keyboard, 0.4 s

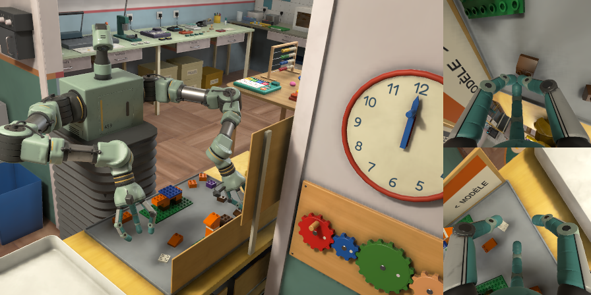R -183 790 1010, 33 88 -35, -90 40 17, 59, tips 0 -37 147, 33 19 147, -33 19 147. L 158 881 1325, 48 87 -12, -84 49 21, 3, tips 0 9 147, 8 -5 147, -8 -5 147. Base. Camera 1723, 4 44 90, 100 -8 0

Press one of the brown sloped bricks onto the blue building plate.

R> x1 L> r21
